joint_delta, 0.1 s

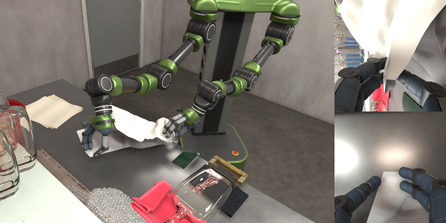R joints 44 59 50 33 -87 87, 663 -724 781, 20 -36 -91, -71 -69 12, 27, tips 0 -23 146, 12 21 147, -12 21 147. L joints -48 57 49 7 -76 -14, 625 -443 820, 45 -83 -34, -16 29 -94, 0, tips 0 8 144, 12 -5 145, -12 -2 145. Torso joints 336. Camera 1350 -570 1403, -83 13 -55, 11 99 7

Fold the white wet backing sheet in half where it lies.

R498504499496495504504t500496501i500500500m500499500 L500501499500500500500t500488494i500508496m500509496
